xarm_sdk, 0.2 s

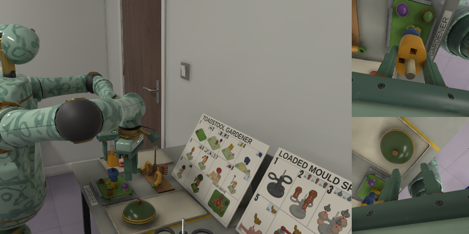R 410 -255 196, 0 1 -100, -57 -82 -1, 37. L 402 10 145, -2 0 -100, -100 -7 2, 43. Base. Camera 194 -1164 654, 35 89 -29, 93 -37 1
right.set_servo_cartesian([409.8, -255.1, 195.8, -179.6, 0.0, -34.8])
right.set_gripper_position(285)
left.set_servo_cartesian([401.8, 10.5, 144.8, 178.6, 0.0, -86.0])
left.set_gripper_position(330)
base.move(0.0, 0.0, 0.0)

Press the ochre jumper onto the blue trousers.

right.set_servo_cartesian([409.8, -254.8, 196.0, -179.6, 0.0, -34.8])
left.set_servo_cartesian([401.6, 9.7, 144.4, 178.8, -0.2, -85.4])
left.set_gripper_position(254)
base.move(0.0, 0.1, 0.0)
